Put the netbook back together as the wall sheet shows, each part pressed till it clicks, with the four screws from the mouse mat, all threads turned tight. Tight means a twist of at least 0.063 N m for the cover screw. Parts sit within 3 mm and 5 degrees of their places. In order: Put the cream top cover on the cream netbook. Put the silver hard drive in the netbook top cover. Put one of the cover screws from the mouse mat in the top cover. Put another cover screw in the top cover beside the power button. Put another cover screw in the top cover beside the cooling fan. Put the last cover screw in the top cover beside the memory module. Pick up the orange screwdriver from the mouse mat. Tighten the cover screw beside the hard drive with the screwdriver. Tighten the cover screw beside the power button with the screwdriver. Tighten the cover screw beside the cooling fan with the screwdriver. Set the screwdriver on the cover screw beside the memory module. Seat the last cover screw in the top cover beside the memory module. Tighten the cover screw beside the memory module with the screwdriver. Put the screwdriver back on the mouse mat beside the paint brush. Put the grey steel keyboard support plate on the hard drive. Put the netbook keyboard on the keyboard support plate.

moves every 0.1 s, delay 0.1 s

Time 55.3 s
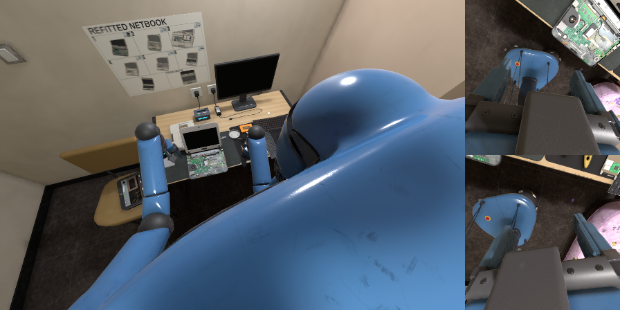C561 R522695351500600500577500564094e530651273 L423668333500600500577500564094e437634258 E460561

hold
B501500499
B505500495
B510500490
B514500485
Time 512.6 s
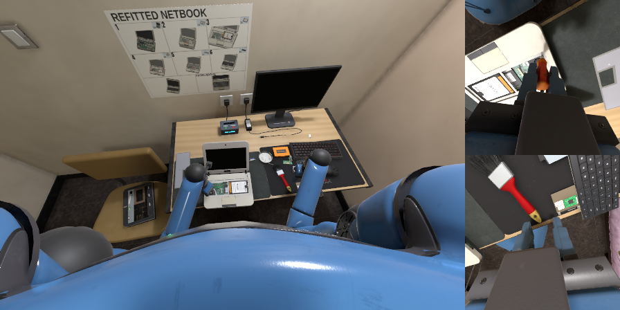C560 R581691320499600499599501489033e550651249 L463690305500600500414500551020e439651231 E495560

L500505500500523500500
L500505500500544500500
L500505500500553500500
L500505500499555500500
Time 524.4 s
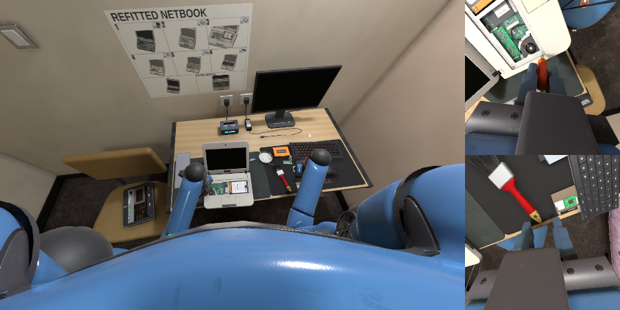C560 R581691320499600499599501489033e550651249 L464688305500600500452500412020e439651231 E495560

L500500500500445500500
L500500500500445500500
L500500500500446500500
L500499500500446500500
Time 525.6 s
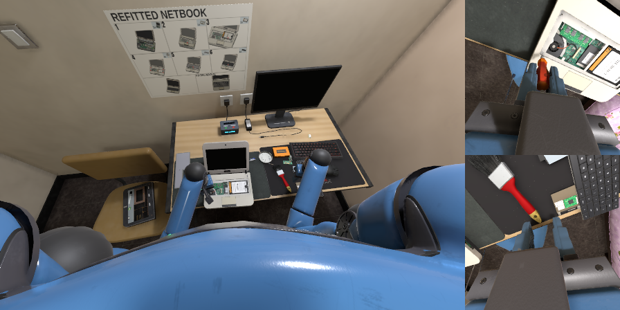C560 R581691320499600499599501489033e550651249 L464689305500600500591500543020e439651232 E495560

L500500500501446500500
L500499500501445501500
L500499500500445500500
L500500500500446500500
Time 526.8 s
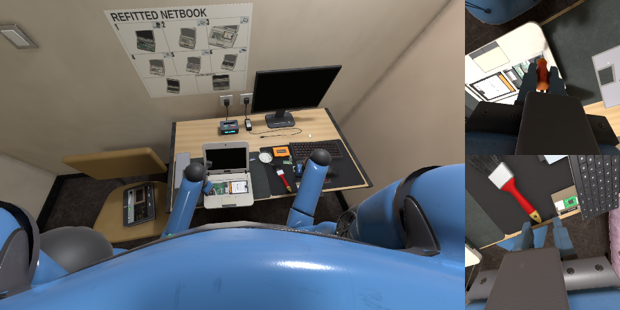C560 R581691320499600499599501489033e550651249 L464689305499600500414500551020e439651232 E495560

hold
hold
L500502500
L500504499
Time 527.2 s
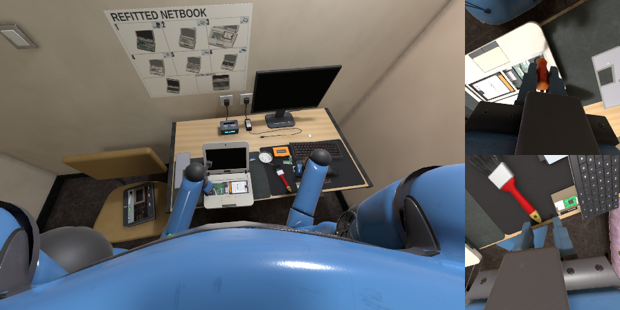C560 R581691320499600499599501489033e550651249 L464689305499600500414500551020e439651232 E495560

L500505499
L500504500
L500502500
hold
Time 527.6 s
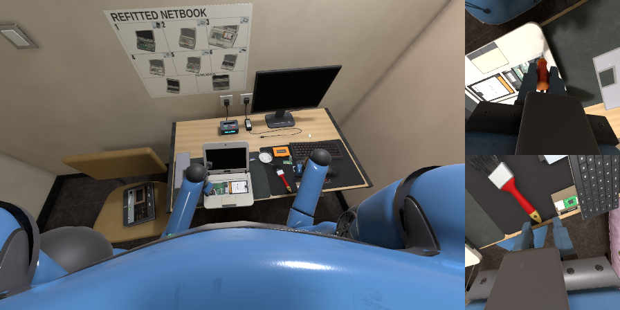C560 R581691320499600499599501489033e550651249 L464690305499600500414500551020e439651231 E495560

hold
L500503500
L500504500500504500500
L500504500500523500500
L500504500500544500500
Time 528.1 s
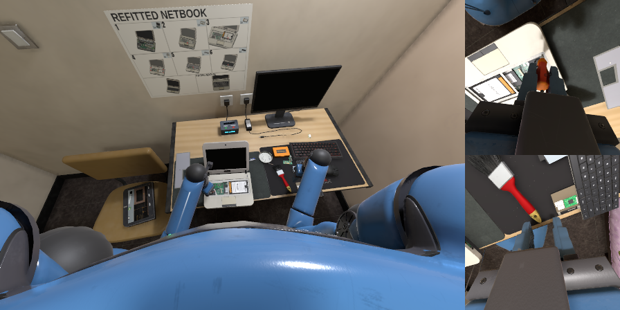C560 R581691320499600500599501489033e550651249 L464690305499600500418499557020e439651231 E495560

L500504500499553500500
L500504500499555499500
L500504500499556499500
L500504500500555500500
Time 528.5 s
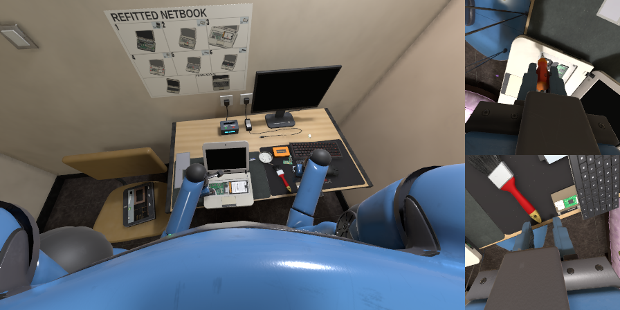C560 R581691320499600499599501489033e550651249 L464690305500600500483500599020e439651231 E495560

L500504500500555500500
L499504500499556500500
L499504500499556500500
L499504500500555500500
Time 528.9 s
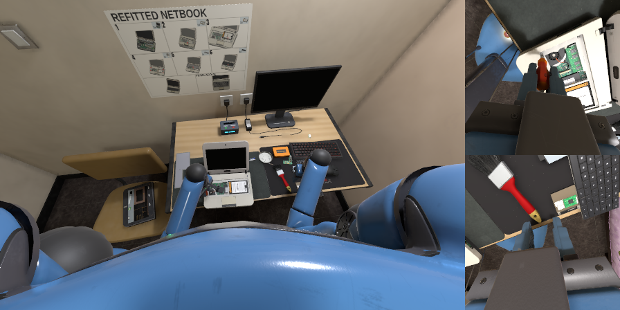C560 R581691320499600500599501489033e550651249 L464690305500600500562500578020e439651232 E495560

L499504500500555500500
L500504500499555500500
L500504500499556500500
L499504500500556500500
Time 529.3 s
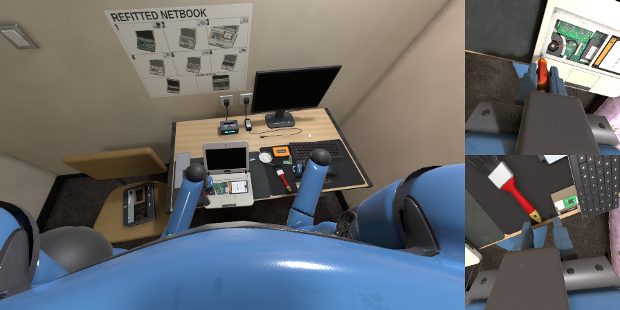C560 R581691320499600500599501489033e550651249 L464690305500600500600500507020e439651232 E495560

L499504500500555500500
L500504500500555500500
L500504500500556500500
L499504500500556500500
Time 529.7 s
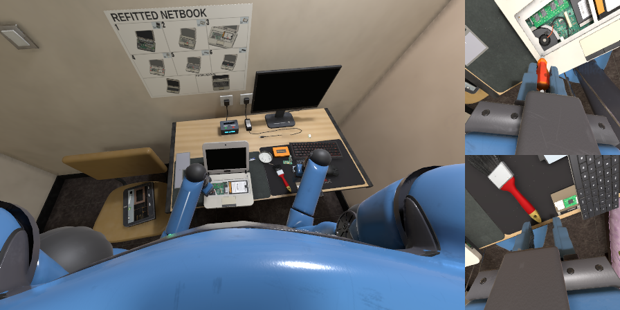C560 R581691320499600500599501489033e550651249 L464690305500600500572500430020e439651232 E495560

L499504500500555500500
L499504500500555500500
L500504500500555501500
L500504500500555500500
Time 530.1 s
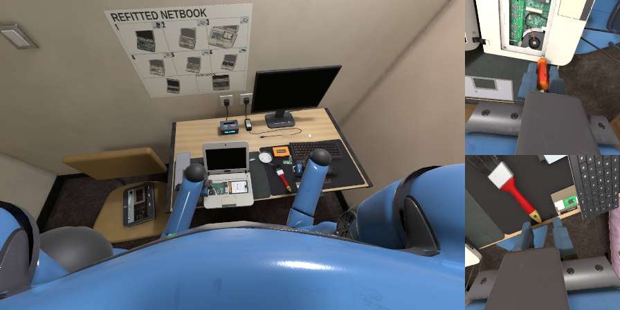C560 R581691320499600500599501489033e550651249 L464690305500600500497500400020e439651231 E495560

L499504500500556500500
L499504500500556500500
L500504500500555500500
L500504500500555500500
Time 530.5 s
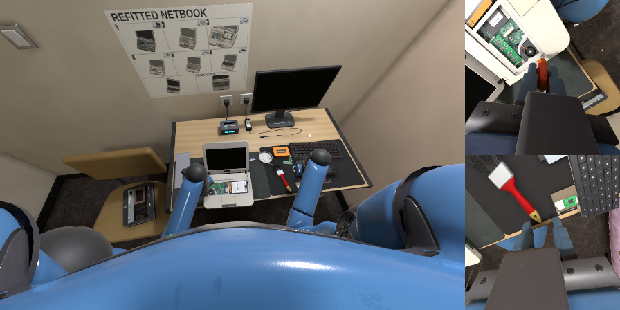C560 R581691320499600500599501489033e550651249 L464690305500600500423500436020e439651231 E495560

L500504500500556500500
L500503500500552499500
L500498500500532499500
L500493500500508500500
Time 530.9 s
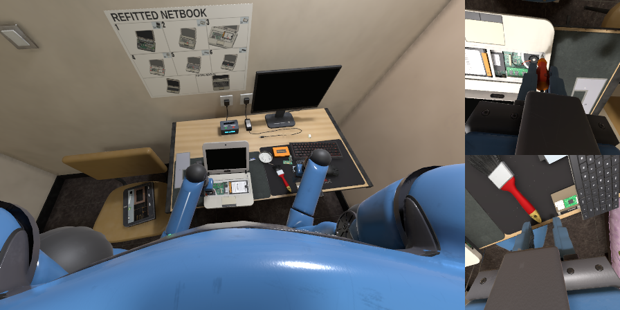C560 R581691320499600499599501489033e550651249 L464690305500600500400499507020e439651231 E495560

L500493500500479500500
L500497500500456500500
L500499500500447500500
L500500500500446500500
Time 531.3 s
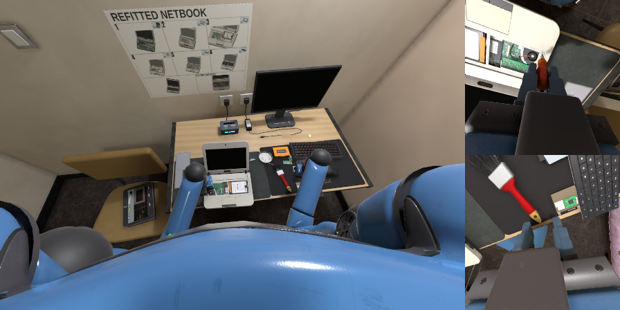C560 R581691320499600499599501489033e550651249 L464689305500600500406500467020e439651231 E495560

L500500500500446500500
L500500500500446500500
L500500500500445500500
L500500500500445500500
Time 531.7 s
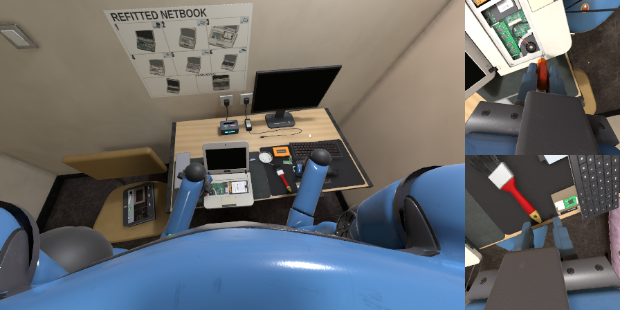C560 R581691320499600499599501489033e550651249 L464689305500600500461500408020e439651231 E495560

L500500500500446500500
L500500500500446500500
L500500500500445500500
L500500500500445500500
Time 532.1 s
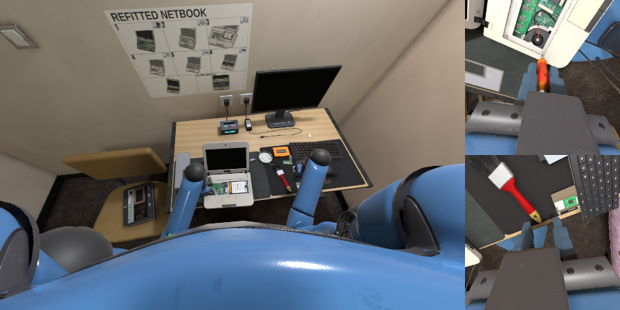C560 R581691320499600499599501489033e550651249 L464689305500600500543500409020e439651231 E495560

L500500500500446500500
L500499500500446500500
L500499500500445500500
L500500500500445500500
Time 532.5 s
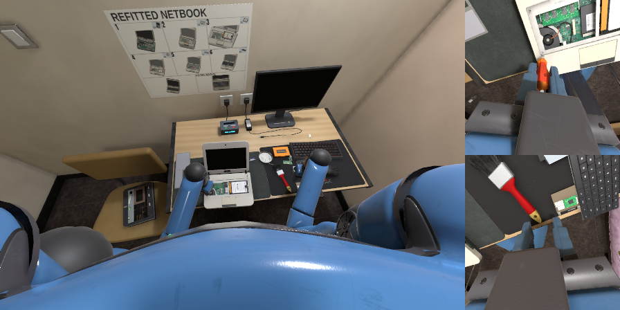C560 R581691320499600499599501489033e550651249 L464689305500600500596500471020e439651231 E495560

L500500500500446500500
L500500500500446500500
L500500500500445500500
L500500500500445500500
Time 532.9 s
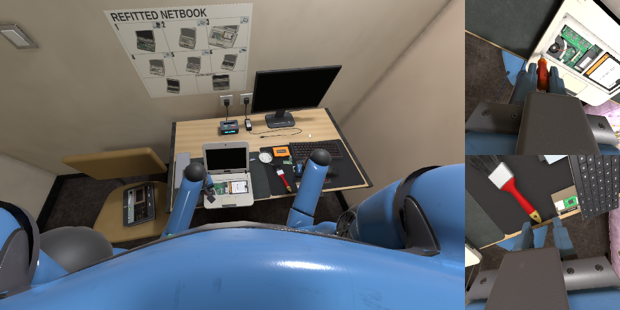C560 R581691320499600499599501489033e550651249 L464689305500600500586500551020e439651232 E495560

L500500500500446500500
L500500500500446501500
L500500500500445501500
L500499499501445500500
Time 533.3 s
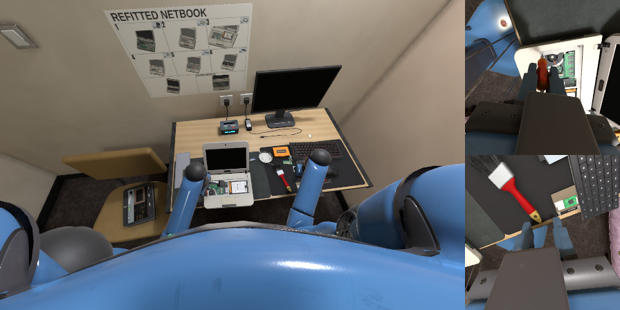C560 R581691320499600499599501489033e550651249 L464689305499600500519501598020e439651232 E495560

L500499499501446500500
L500500500500446500500
L500500500500445500500
L500500500500449500500
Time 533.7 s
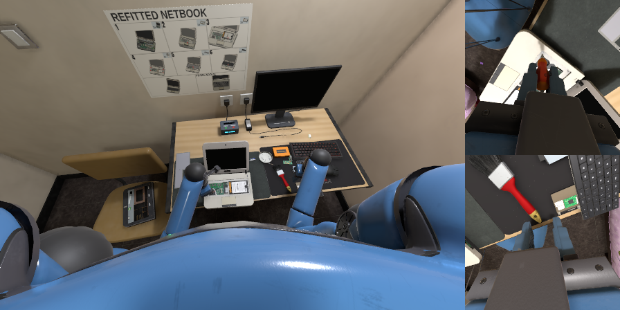C560 R581691320499600499599501489033e550651249 L464689305500600500440500580020e439651232 E495560

L500500500500469500500
L500500500500489500500
hold
hold
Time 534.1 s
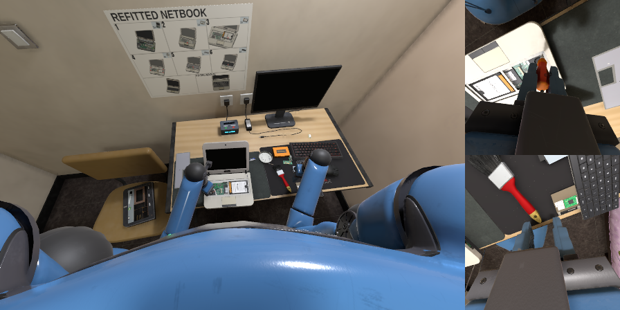C560 R581691320499600499599501489033e550651249 L464689305500600500414500551020e439651231 E495560

L500501500
L500503500
L500504500
L500504499
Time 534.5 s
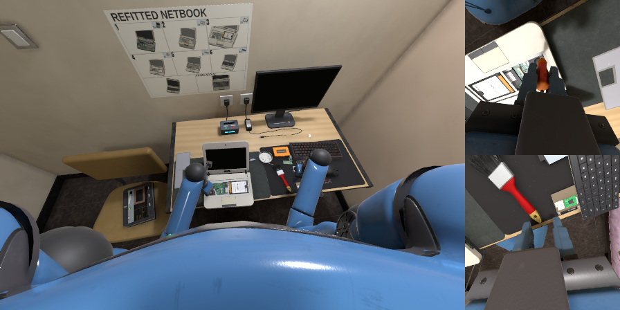C560 R581691320499600499599501489033e550651249 L464690305500600500414500551020e439651231 E495560

hold
hold
L500501500500500500500
hold
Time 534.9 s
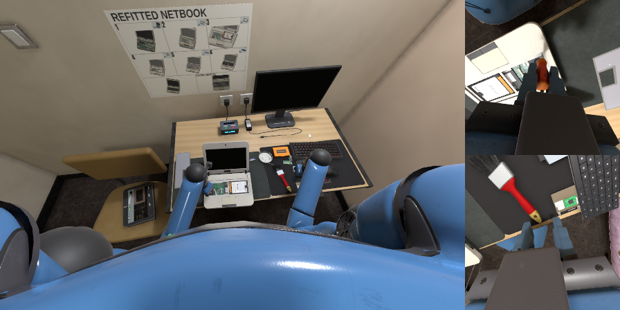C560 R581691320499600499599501489033e550651249 L464690305500600500414500551020e439651231 E495560

hold
L500502500
L500503500500504500500
L500503500500523500500
L500503500500544500500
L500503500499553500500
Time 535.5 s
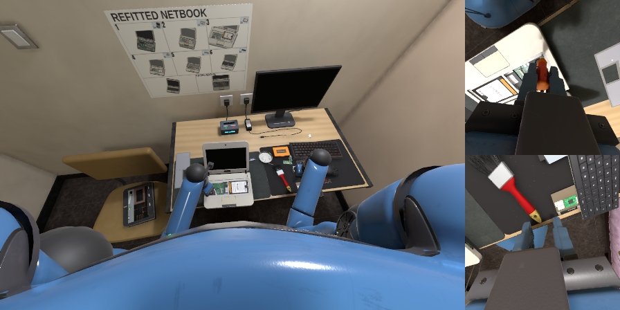C560 R581691320499600500599501489033e550651249 L464691305499600500423499563020e439651231 E495560

L500503500499555500500
L500503500499556500500
L500503500499555499500
L500503500499555499500
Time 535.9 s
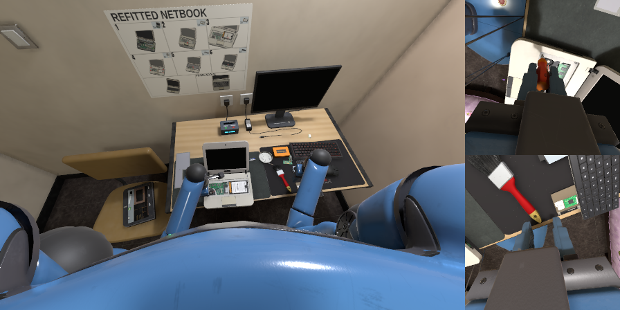C560 R581691320499600499599501489033e550651249 L464691305499600500494500600020e439651231 E495560

L500503500500556500500
L500503500500556500500
L500503500500555500500
L500503500499555500500
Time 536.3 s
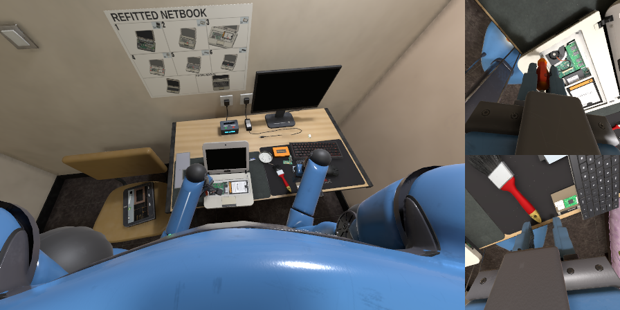C560 R581691320499600499599501489033e550651249 L464691305499600500570500571020e439651231 E495560

L499503500499556500500
L499503500499556500500
L499503500500555500500
L500503500500555500500
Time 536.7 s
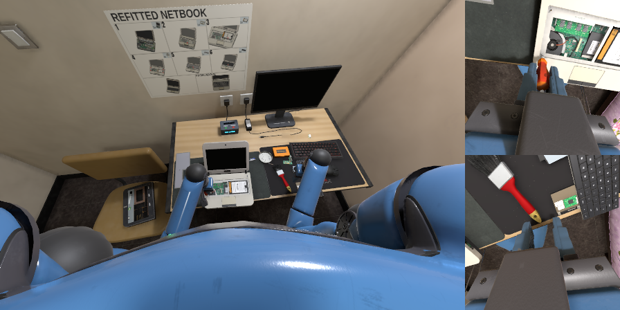C560 R581691320499600499599501489033e550651249 L464691305500600500600500496020e439651231 E495560

L500503500500556500500
L500503500500556500500
L499503500500555500500
L499503500499555500500
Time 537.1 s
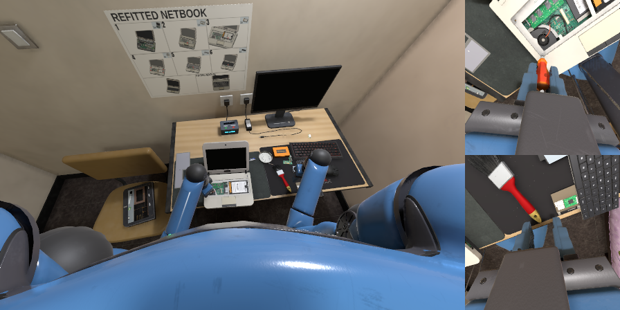C560 R581691320499600499599501489033e550651249 L464691305500600500564500423020e439651231 E495560

L500503500500555500500
L500503500500556500500
L500503500500556500500
L500503500500555500500
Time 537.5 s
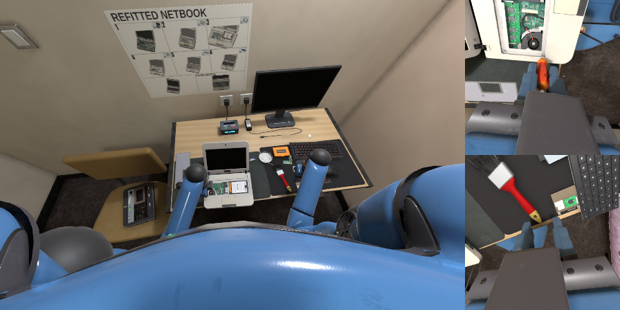C560 R581691320499600499599501489033e550651249 L464691305500600500486500401020e439651231 E495560

L500503500500555500500
L500503501500556500500
L500503501499556500500
L500503500500555499500
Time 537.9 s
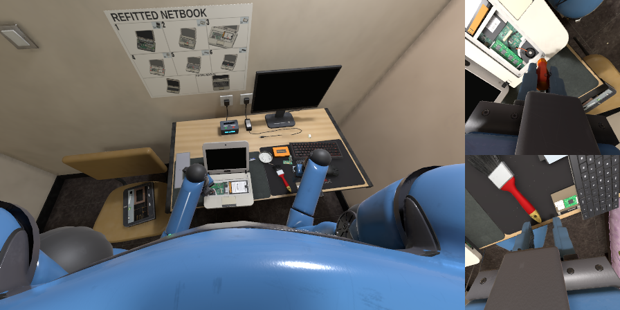C560 R581691320499600499599501489033e550651249 L464691305499600500417499444020e439651231 E495560

L500502500500551499500
L500497500500532500500
L500492500500508500500
L500493500500479500500
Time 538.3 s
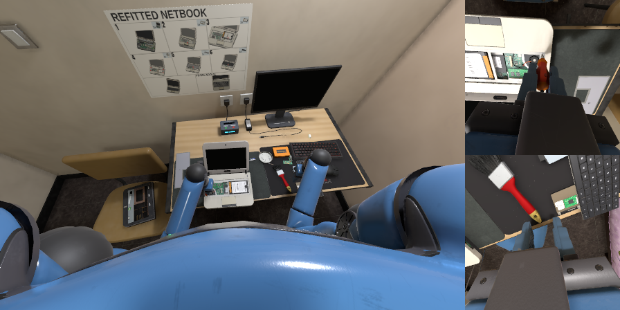C560 R581691320499600499599501489033e550651249 L464690305499600500400499509020e439651231 E495560

L500497500500457500500
L500499500500448500500
L500500500500446500500
L500500500500445500500
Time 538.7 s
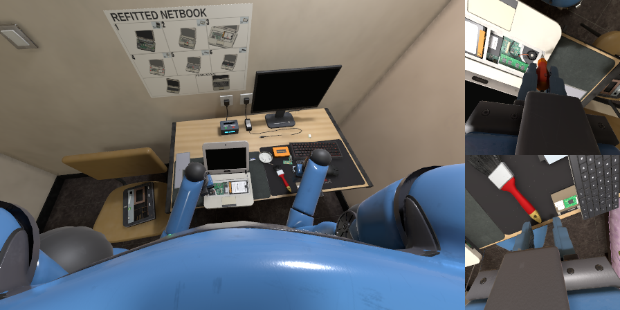C560 R581691320499600499599501489033e550651249 L464688305499600500409499458020e439651232 E495560

L500500500500445500500
L500500500500445500500
L500500500500446500500
L500500500500446501500
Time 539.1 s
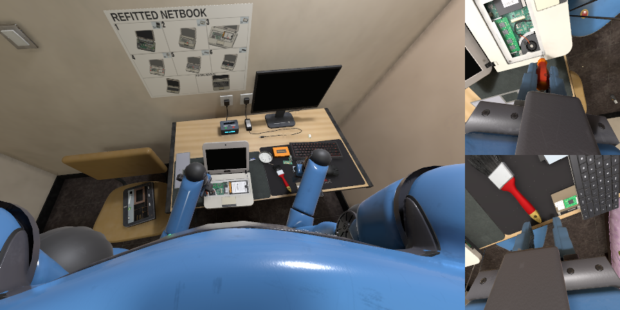C560 R581691320499600499599501489033e550651249 L464689305500600500471500404020e439651232 E495560

L500500500500445501500
L500500500501445500500
L500500500501446500500
L500499500500446500500
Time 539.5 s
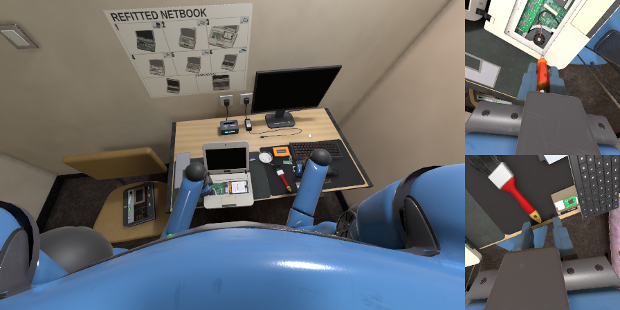C560 R581691320499600499599501489033e550651249 L464689305499600500552500415020e439651232 E495560

L500499500500445500500
L500500500500445500500
L500500500500446500500
L500500500500446500500
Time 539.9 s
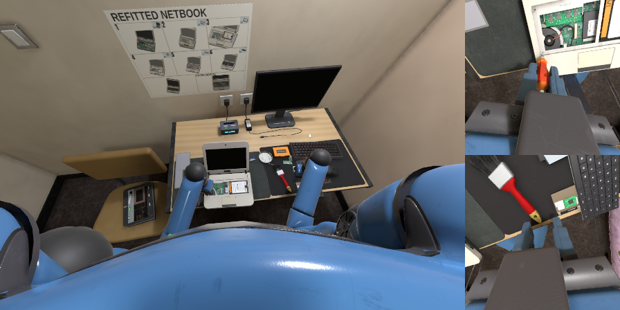C560 R581691320499600499599501489033e550651249 L464689305499600500598500481020e439651232 E495560

L500500499501445500500
L500500499501445500500
L500500500500446500500
L500500501500446500500
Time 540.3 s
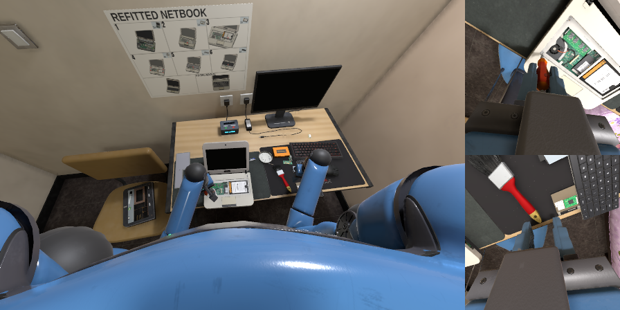C560 R581691320499600499599501489033e550651249 L464689305500600500580500560020e439651231 E495560

L500499500500445500500
L500499500500445500500
L500500500501446500500
L500500500501445500500
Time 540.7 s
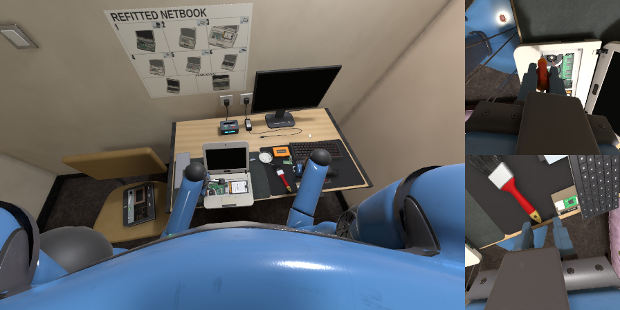C560 R581691320499600499599501489033e550651249 L464689305500600500509500600020e439651232 E495560

L500500499500445500500
L500500500500446500500
L500500500500449500500
L500500500500469500500
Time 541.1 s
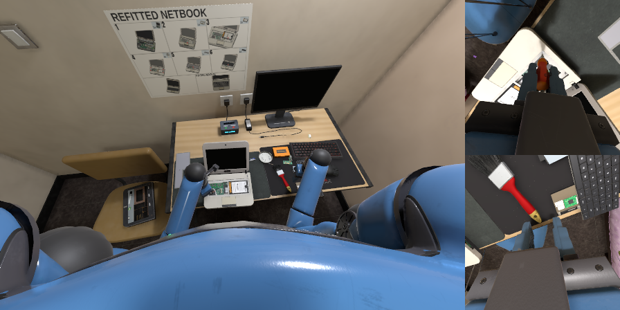C560 R581691320499600499599501489033e550651249 L464689305500600500432500573020e439651232 E495560

L500499500500490500500
hold
hold
L500503499500500500500
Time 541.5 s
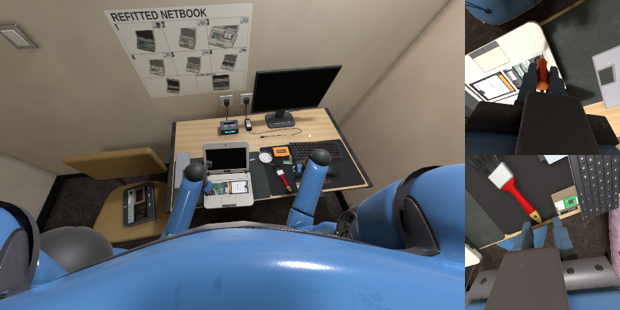C560 R581691320499600499599501489033e550651249 L464689305500600500414500552020e439651232 E495560

L499505499
L499505500
L500504500
hold
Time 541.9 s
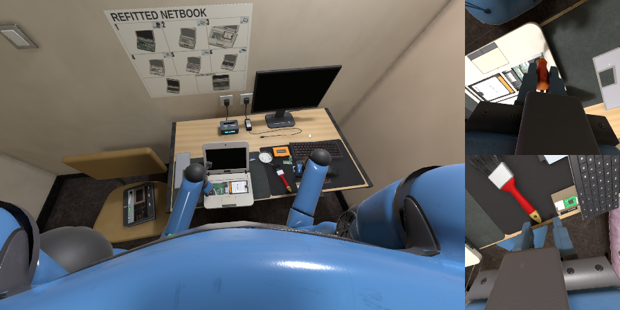C560 R581691320499600499599501489033e550651249 L463690305500600500414500552020e439651231 E495560

hold
L500504499
L500506499500503500500
L500506500500523500500
L500506500499544500500
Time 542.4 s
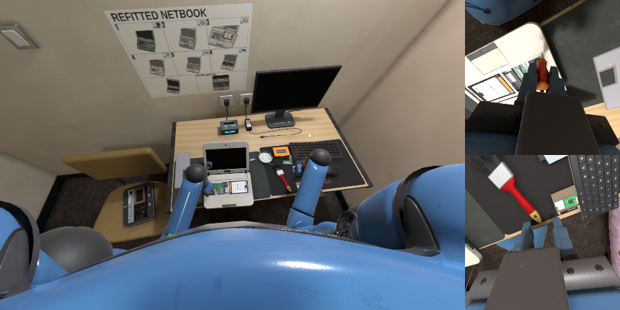C560 R581691320499600500599501489033e550651249 L463691305500600500415500553020e439651231 E495560

L500506500499553500500
L500506499499555500500
L500506499499555500500
L499506499499556500500
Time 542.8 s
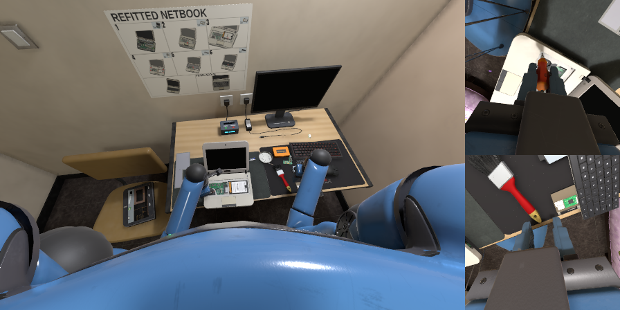C560 R581691320499600499599501489033e550651249 L464691305499600500472500596020e439651231 E495560

L499506499499556500500
L499506499499555500500
L499506500499555500500
L499506500499555500500
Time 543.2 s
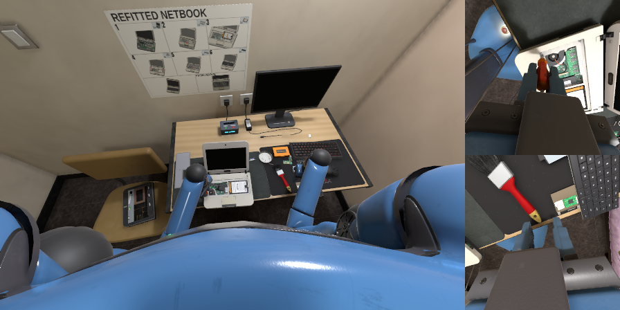C560 R581691320499600500599501489033e550651249 L464691305499600500553500585020e439651231 E495560

L499506499499555500500
L499506499500556500500
L499506499500556500500
L499506500499555500500
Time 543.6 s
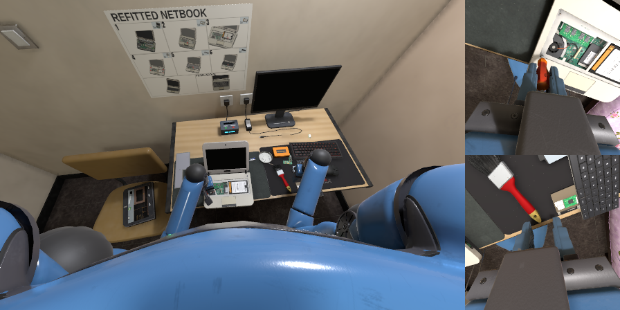C560 R581691320499600500599501489033e550651249 L464691305500600501598500518020e439651231 E495560

L499506500499555501500
L500506500500555501500
L499506500500556500500
L499506500499556500500
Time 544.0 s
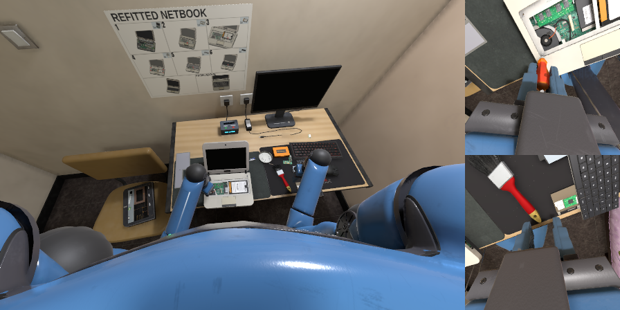C560 R581691320499600500599501489033e550651249 L464691305500600500579501439020e439651231 E495560

L499506499500555500500
L499506499500555500500
L499506500500555501500
L499506500499555501500
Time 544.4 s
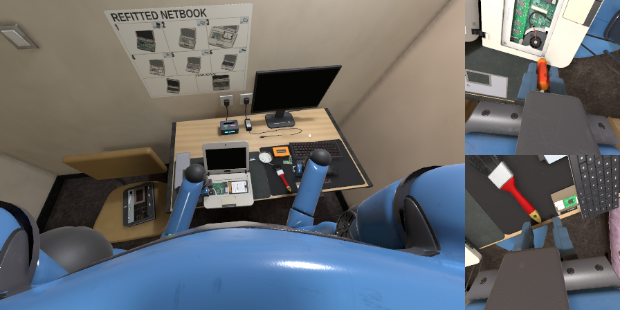C560 R581691320499600500599501489033e550651249 L464691305500600500508500400020e439651231 E495560

L499506500499556500500
L499506500500554500500
L500506500500544500500
L500506500500534500500
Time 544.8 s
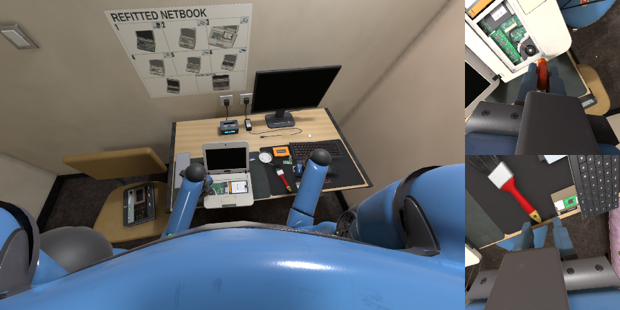C560 R581691320499600500599501489033e550651249 L463691305500600500432500427020e439651231 E495560

L500506500500529500500
L499506499500528500500
L499506499500529500500
L499506500499529500500
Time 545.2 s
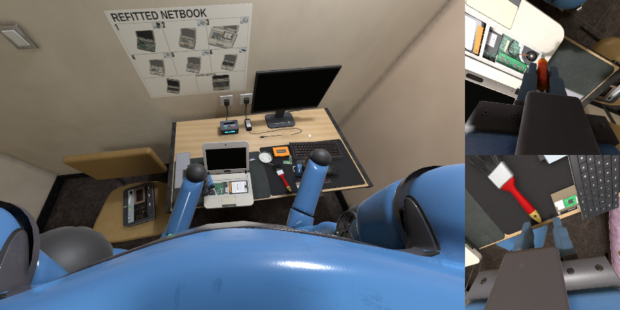C560 R581691320499600500599501489033e550651249 L464691305500600500406500465020e439651231 E495560

L499506500499529500500
L499506499500527500500
L499506499500517500500
hold
